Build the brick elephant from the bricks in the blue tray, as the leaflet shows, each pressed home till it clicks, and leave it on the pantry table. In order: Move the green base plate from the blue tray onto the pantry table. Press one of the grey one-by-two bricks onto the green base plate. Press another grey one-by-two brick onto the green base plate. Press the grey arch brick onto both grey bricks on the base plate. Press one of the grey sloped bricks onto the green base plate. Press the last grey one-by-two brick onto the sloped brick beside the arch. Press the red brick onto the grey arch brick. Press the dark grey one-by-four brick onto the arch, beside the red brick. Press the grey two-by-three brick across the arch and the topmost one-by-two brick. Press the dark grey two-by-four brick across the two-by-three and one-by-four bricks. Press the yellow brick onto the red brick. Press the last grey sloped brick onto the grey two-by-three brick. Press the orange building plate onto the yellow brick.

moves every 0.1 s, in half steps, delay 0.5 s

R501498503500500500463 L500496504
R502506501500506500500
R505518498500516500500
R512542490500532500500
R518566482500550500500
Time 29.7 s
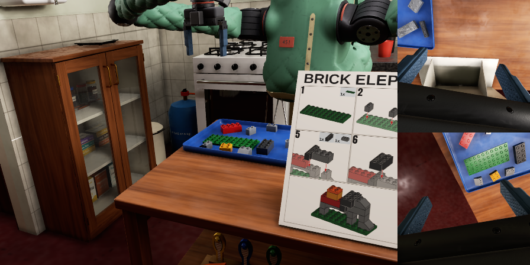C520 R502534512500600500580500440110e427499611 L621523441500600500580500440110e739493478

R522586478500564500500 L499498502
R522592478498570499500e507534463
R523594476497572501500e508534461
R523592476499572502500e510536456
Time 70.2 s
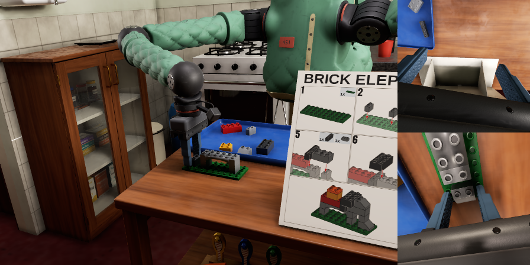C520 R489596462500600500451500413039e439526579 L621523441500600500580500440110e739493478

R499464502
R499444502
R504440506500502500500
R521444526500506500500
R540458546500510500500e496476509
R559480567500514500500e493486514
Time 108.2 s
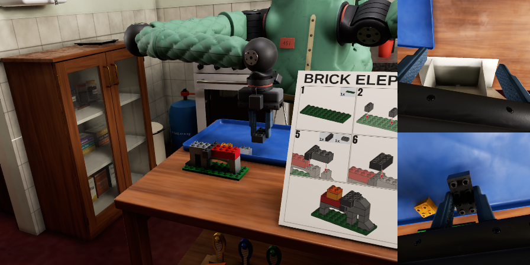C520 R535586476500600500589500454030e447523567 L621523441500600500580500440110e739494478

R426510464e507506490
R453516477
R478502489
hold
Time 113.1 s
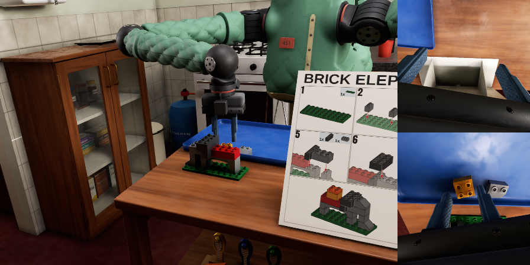C520 R512590480500600500597500475039e437525582 L621523441500600500580500440110e739494478

hold
R501498503500500500480
hold
hold
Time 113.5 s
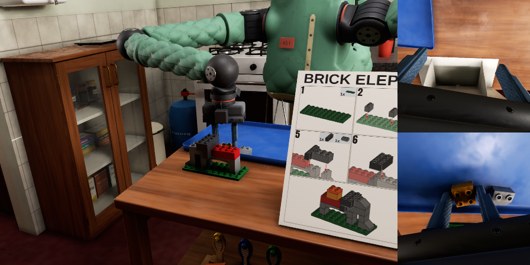C520 R512596480500600500597500475039e438528582 L621523441500600500580500440110e739494478

hold
hold
hold
R499468502
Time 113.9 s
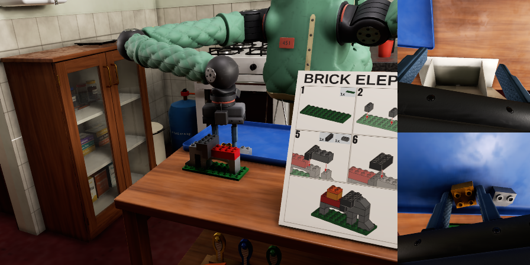C520 R512597480500600500597500475039e438528582 L621523441500600500580500440110e739494478

R500442500
R499430488500504500500
R498434477500510500500
R496430462500516500500
R495422451500518500500
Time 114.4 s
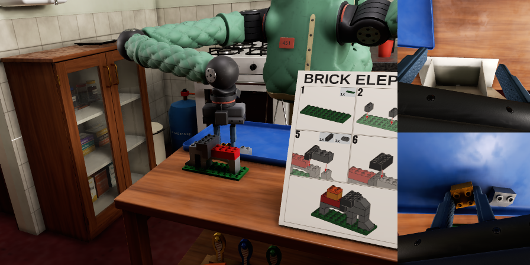C520 R512597480500600500597500475030e438528582 L621523441500600500580500440110e739494478

R494434435500518500500e535466446
R493458423500520500500e542480438
R492482416497520501500
R492504425497516501500
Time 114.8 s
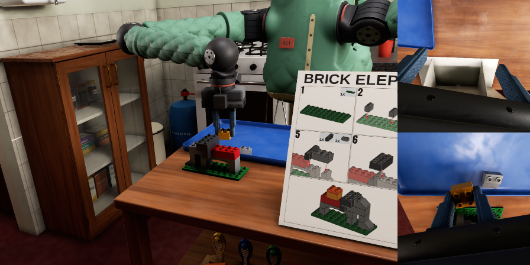C520 R512583476500600500596500471030e439523580 L621523441500600500580500440110e739494478

R494512444497512501500
R495510464500508500500
R498504486
hold
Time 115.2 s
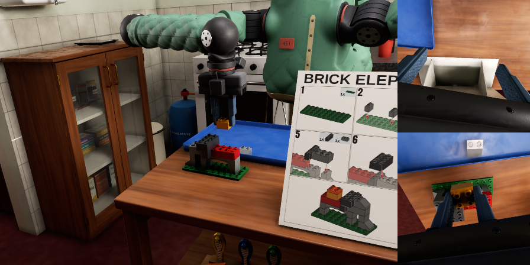C520 R511572464500600501591500460030e445516571 L621523441500600500580500440110e739494478

hold
hold
R499510502
R498524499
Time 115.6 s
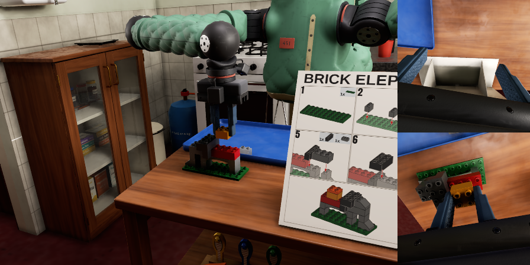C520 R510574451500600500587500451030e451517563 L621523441500600500580500440110e739494478

R497528501
R499520502
R500512504
R501506503
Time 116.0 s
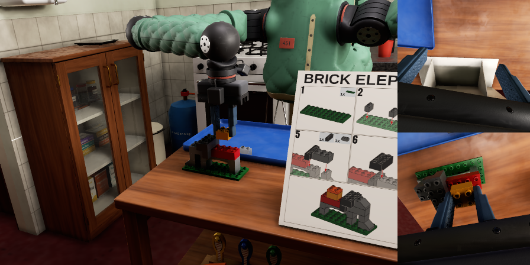C520 R510575450500600500587500451030e451517563 L621523441500600500580500440110e739494478

R501504503
R501506503
R500510504
R500514504
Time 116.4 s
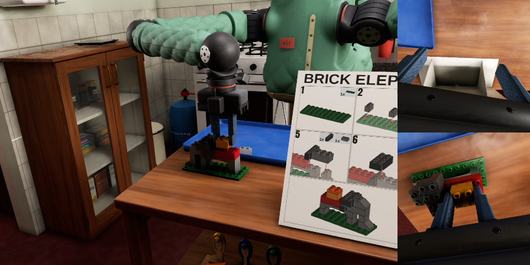C520 R510580450500600500587500451030e451520562 L621523441500600500580500440110e739494478

R498518504
R498522504
hold
hold
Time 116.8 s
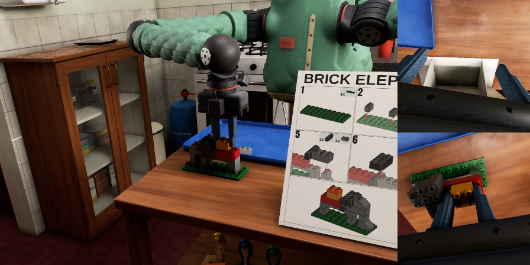C520 R510581450500600500587500451030e451520562 L621523441500600500580500440110e739494478

R500506504
R498490504
R501478503
hold
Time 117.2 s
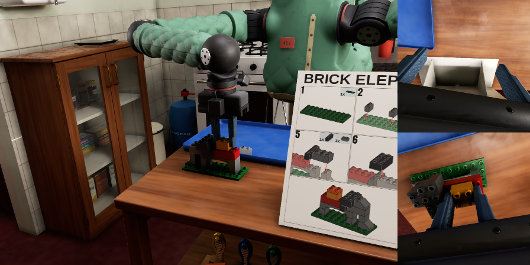C520 R510581450500600501587500451030e452521562 L621523441500600500580500440110e739493477

R502492505
hold
hold
hold
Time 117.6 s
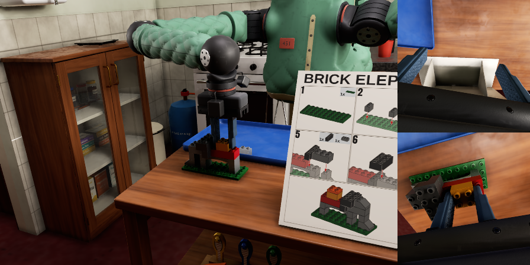C520 R510581450500600500587500451030e451521562 L621523440500600500580500440110e739494477

hold
hold
hold
R501500503
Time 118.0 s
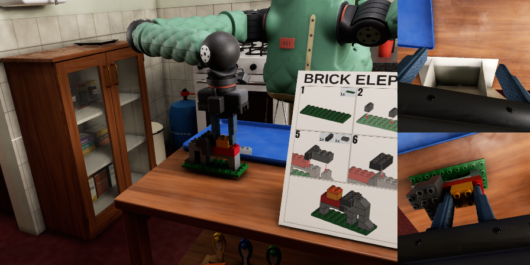C520 R510580450500600500587500451030e451520562 L621523441500600500580500440110e739494478

R501506503
R499508502
R498506504
R498508504
R500512504
R501516503
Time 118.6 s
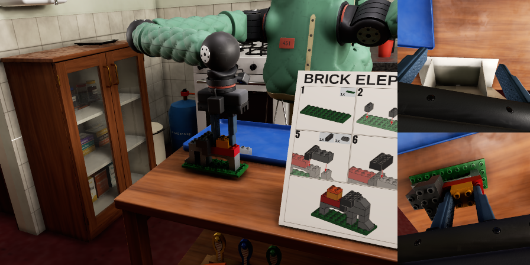C520 R510580450500600500587500451030e451520562 L621523441500600500580500440110e739494478

R501522503
hold
hold
R501528503
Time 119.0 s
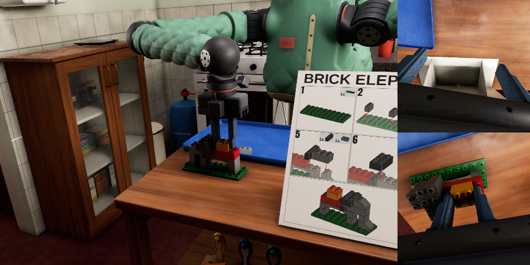C520 R510582450500600500587500451030e451521562 L621523441500600500580500440110e739494478

R501532503
hold
R501534503
hold
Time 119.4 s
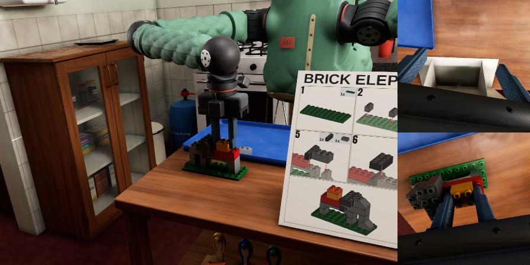C520 R510582450500600500587500451030e451521562 L621523441500600500580500440110e739493477

hold
R501516503
R501502503500502500510
R501498503500502500509
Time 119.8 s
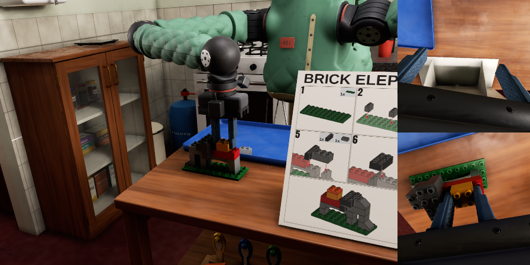C520 R510582450500600500587500451030e452522562 L621523441500600500580500440110e739493477

hold
hold
hold
hold
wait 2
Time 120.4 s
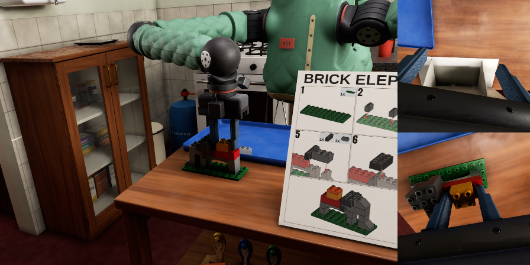C520 R510582449500600501587500450040e452522562 L621523440500600501580500440110e739494477

R499472502
R501450507
R517444529498502499500
R535462555500504500500
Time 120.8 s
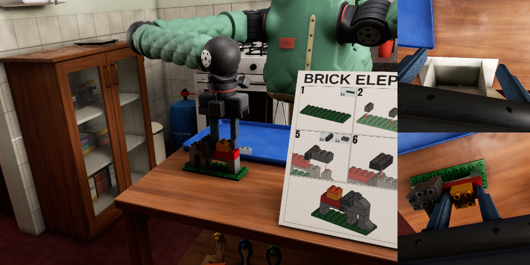C520 R510582450500600500587500450039e451521562 L621523441500600500580500440110e739494478

R548492575500506500500e487494518
R553522582500508500500
R543558570500510500500
R533576550501508498500
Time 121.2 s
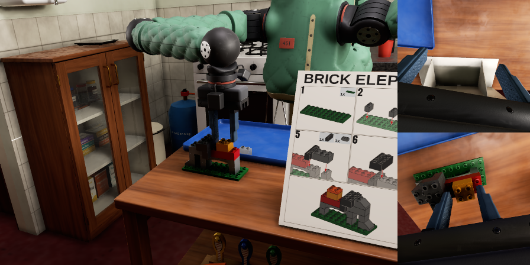C520 R510576451500600500587500450039e451519563 L621523441500600500580500440110e739494478

R522570533501506498500
R514548522
R507520512500502500500
R501506507
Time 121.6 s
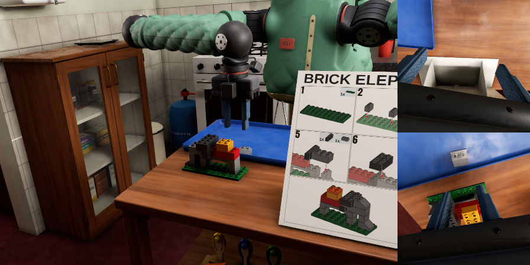C520 R519575464500600500585500447039e447516568 L621523441500600500580500440110e739494478

hold
R499498502
hold
hold
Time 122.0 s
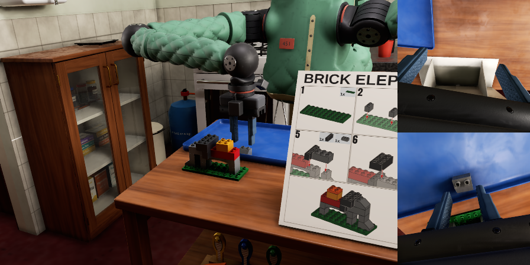C520 R524589471500600500582500443039e445524570 L621523441500600500580500440110e739494478

R501510503
R501522503
R501528503
R499524502
R501516503
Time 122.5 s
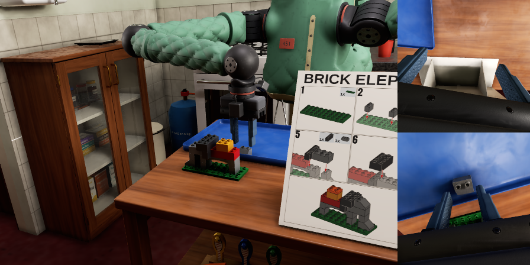C520 R524590471500600500582500442039e445524570 L621523441500600500580500440110e739494478

R501508503
hold
hold
R499498502500500500480
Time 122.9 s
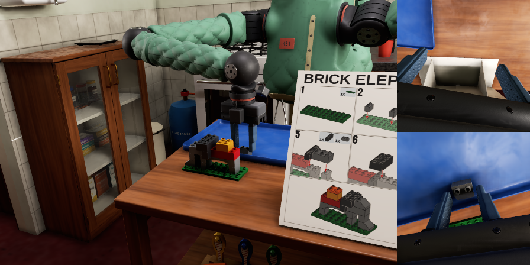C520 R524595471500600500582500442039e445526570 L621523441500600500580500440110e739494478

hold
hold
R498496504
hold
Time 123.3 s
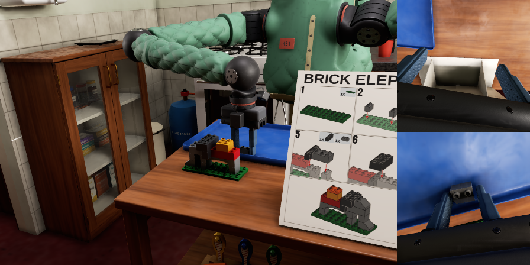C520 R524597471500600500582500442039e445528570 L621523441500600500580500440110e739494478

hold
hold
R501470503
R499442502500502500500
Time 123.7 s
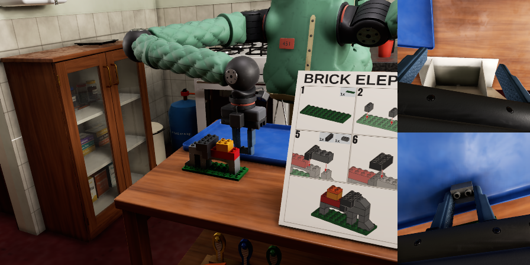C520 R524597471500600500582500442030e445528570 L621523441500600500580500440110e739494478

R489434499500520500500
R479444497500540500500
R470446492500556500500
R467440490500564500500e498472504
R462442490500568500500e498472504
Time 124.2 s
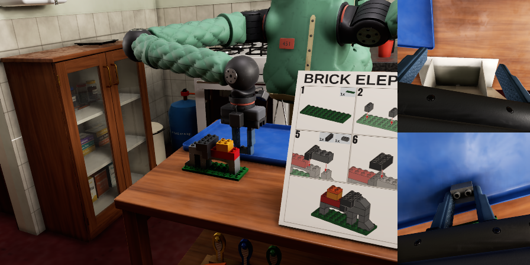C520 R524595472500600500582500442030e445527570 L621523441500600500580500440110e739494478

R456448490500568500500e497478505
R449462486500568500500e497486505
R445474484499566502500
R439486483499568502500
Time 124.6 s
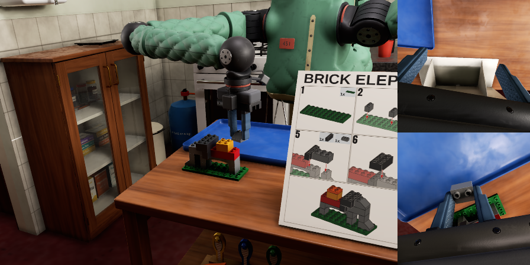C520 R520583470500600500565500424030e444521571 L621523441500600500580500440110e739494478

R437496482500566500500
R434504481500568500500
R437508482500564500500
R453510488499550502500
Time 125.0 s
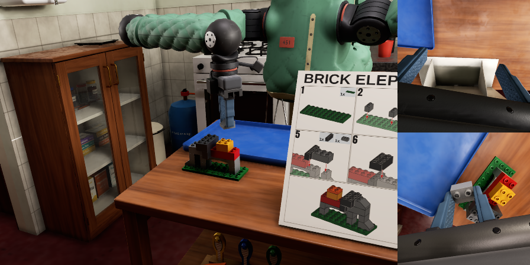C520 R512573467500600500523500403030e443515574 L621523441500600500580500440110e739493478

R470508494497532501500
R487502500497514501500
R495498502
R499496502500500500500
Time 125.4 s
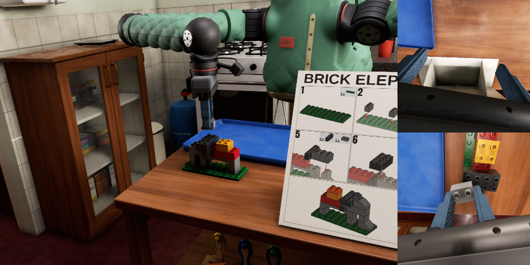C520 R499572463500600501475501403030e442515576 L621523441500600500580500440110e739493478

hold
R501500503
R502512501
R504526497
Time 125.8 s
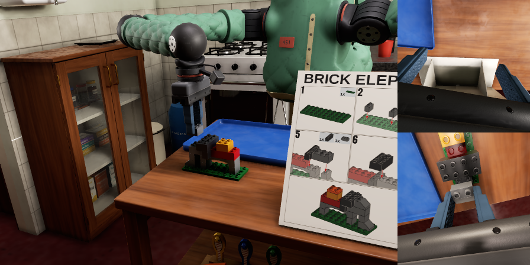C520 R492574460500600500451500413030e441516577 L621523441500600500580500440110e739493478

R504528497
R503520499
R501510503
R501504503
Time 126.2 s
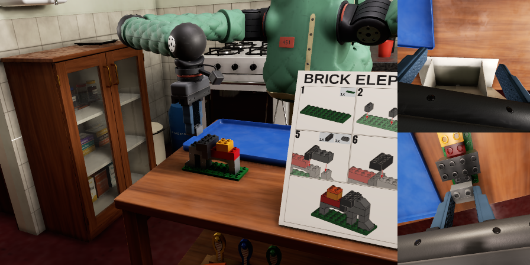C520 R492574460500600500451500413030e441516577 L621523441500600500580500440110e739493478

R501502503
R501506503
R500510504
R500518504
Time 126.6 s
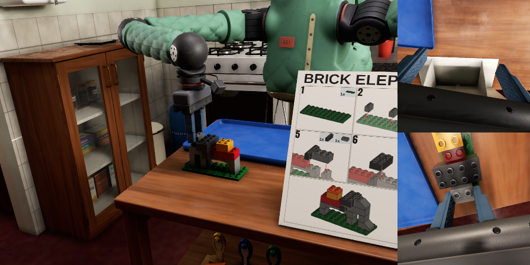C520 R492580459500600500451500413030e441519576 L621523441500600500580500440110e739493478

R501524503
R501528503
R501530503
Re507512490 Le495498497
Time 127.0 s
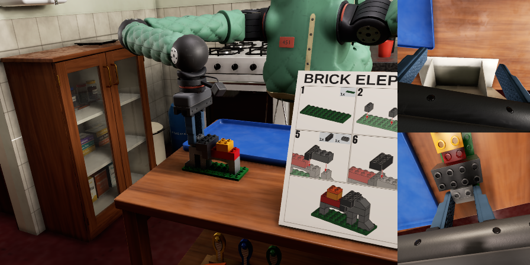C520 R492581459500600500451500413030e441519576 L621523441500600500580500440110e739493478

hold
hold
R500508504
R500492504
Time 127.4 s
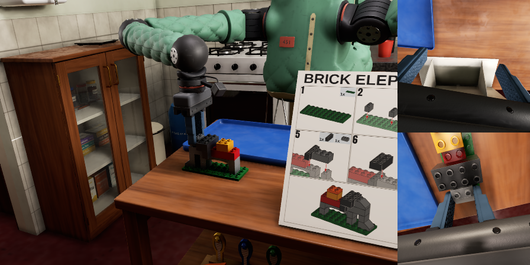C520 R492581459500600500451500413030e442520575 L621523441500600500580500440110e739493478

R501484503
hold
R502488505
hold
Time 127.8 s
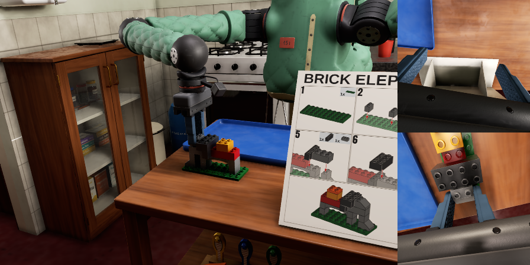C520 R492581459500600500451500413030e442519575 L621523441500600500580500440110e739493477

hold
hold
hold
R499498502
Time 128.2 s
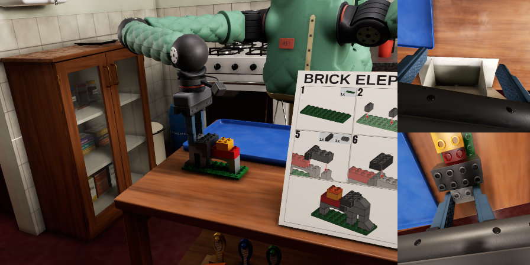C520 R492580459500600500451500413030e442518575 L621523440500600501580500440110e739493478

hold
hold
hold
hold
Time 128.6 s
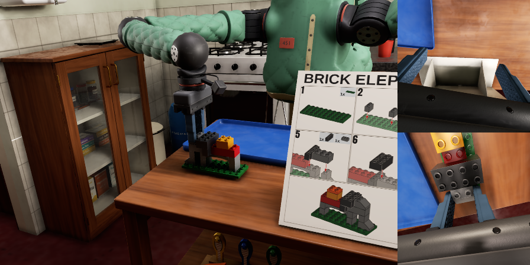C520 R493580459500600500451500413030e442518576 L621523441500600500580500440110e739493478

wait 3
R500502504
R500506504
R499508502
R499506502
R501510503
R501518503
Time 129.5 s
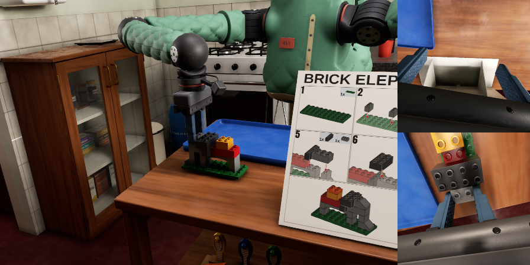C520 R492580459500600500451500413030e442518576 L621523441500600500580500440110e739493478

R501526503
R500530504
R500532504
hold
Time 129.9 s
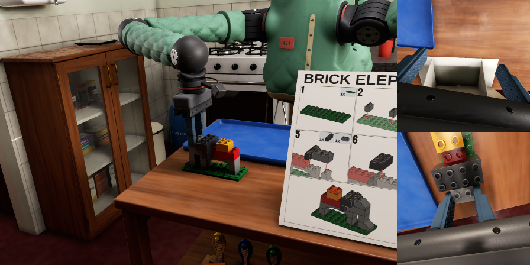C520 R492581459500600500451500413030e441519576 L621523441500600500580500440110e739493478

hold
hold
R500516504
R500502504503500499510
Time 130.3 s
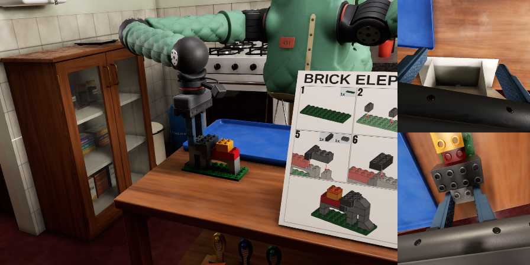C520 R492582459500600499451499413030e442519575 L621523441500600500580500440110e739493478

R500500504503500499509
hold
hold
hold
hold
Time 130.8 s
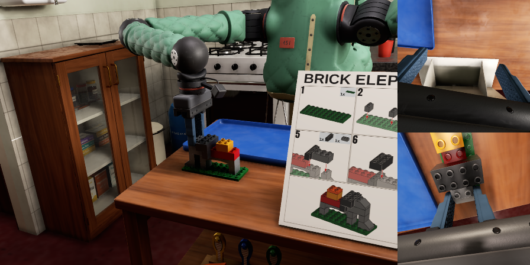C520 R492582459500600499451499413030e442519575 L621523441500600500580500440110e739493477

hold
hold
R499474502
R505450503
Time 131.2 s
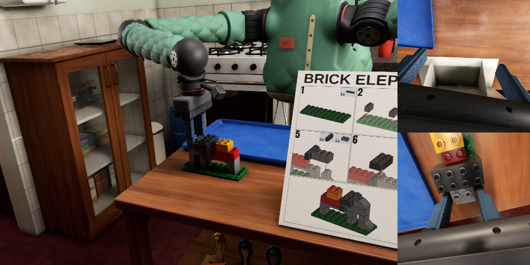C520 R492582459500600501451501413039e442519575 L621523441500600500580500440110e739493478

R524444510497490501500
R550460520499476502500
R572480526500466500500
R585494531501462498500
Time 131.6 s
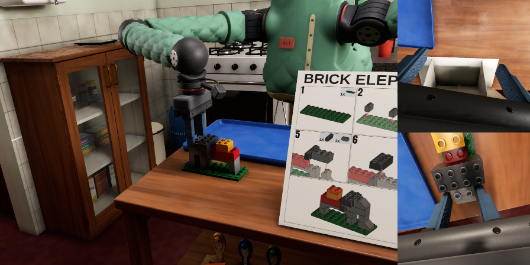C520 R492582459500600501451500413039e442519575 L621523441500600500580500440110e739493478

R593506533501460498500
R595510533500460500500e519506471
R595512533500460500500
R594514535500460500500
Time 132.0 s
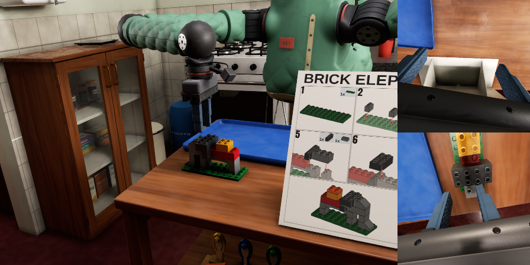C520 R499573462499600500460500408039e442515575 L621523441500600500580500440110e739493478

R594516535500458500500
R592518534501460498500
R594518535501460498500
R592516534500460500500
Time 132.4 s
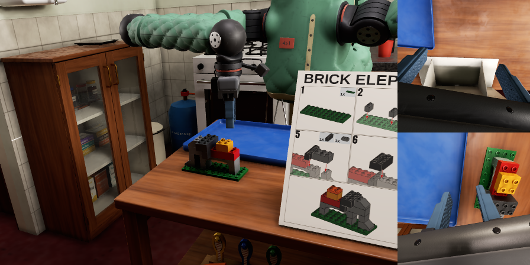C520 R518574468500600500488500401039e444515572 L621523441500600500580500440110e739493478

R593514533500460500500
R597516534500458500500e539514452
R593516533501460498500e541512453
R592516534499460497500
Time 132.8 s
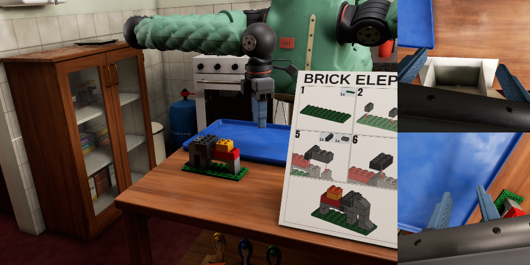C520 R537578475500600500517500401039e448517566 L621523441500600500580500440110e739493478

R592516534498460499500
R591516533500462500500
R589518533500462500500
R583520530500464500500
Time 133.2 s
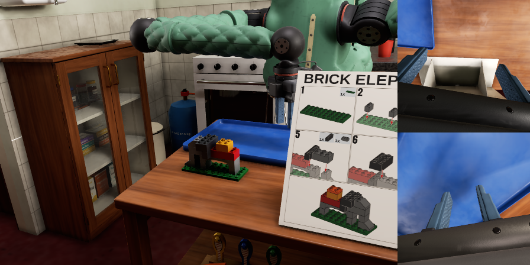C520 R557582482499600500545500411039e455519558 L621523441500600500580500440110e739493478

R565516526500470500500
R542512519501480498500
R520506510
R506500505
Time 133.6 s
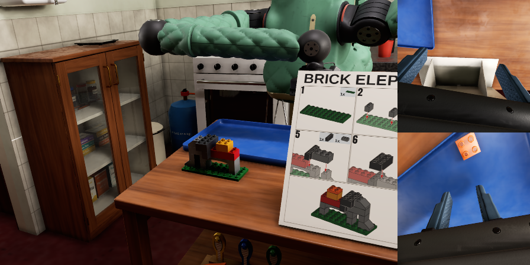C520 R576586489500600500568500427039e464521549 L621523441500600500580500440110e739493478

R501496503500500500500
hold
R501498503
R498504504
